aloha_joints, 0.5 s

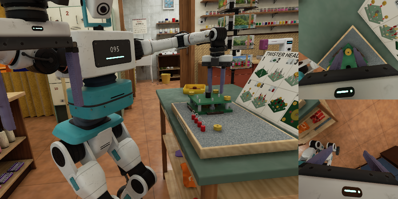R joints -3 110 25 116 -63 100 -147, 330 -386 219, 0 0 -100, 0 -100 0, 128. L joints 104 66 -99 102 -83 93 128, 446 356 100, 0 0 -100, 100 3 0, 42. Torso joints 263. Base. Camera 707 -564 333, -56 78 -28, 82 57 -6
[1.820, 1.149, -1.722, 1.779, -1.454, 1.624, 2.227, 0.33, -0.047, 1.913, 0.428, 2.019, -1.094, 1.740, -2.569, 1.00, 0.263, 0.000, 0.000, 0.000]

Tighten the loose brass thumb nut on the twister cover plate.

[1.814, 1.151, -1.713, 1.782, -1.458, 1.625, 2.634, 0.00, -0.047, 1.912, 0.428, 2.019, -1.094, 1.740, -2.568, 1.00, 0.263, 0.000, 0.000, 0.000]
